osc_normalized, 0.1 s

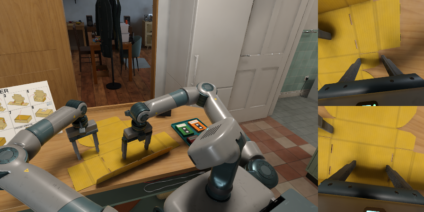R 548 17 917, 18 1 -98, 6 -100 0, 116. L 645 226 919, 1 -8 -100, -5 100 -8, 80. Base. Camera -177 358 1631, 73 -47 -49, -52 -85 5

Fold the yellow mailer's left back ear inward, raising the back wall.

[0.000, 0.000, 0.000, 0.000, 0.000, 0.000, -0.81, 0.000, -0.020, -0.004, 0.000, 0.000, 0.000, -0.25, 0.000, 0.000, 0.000]
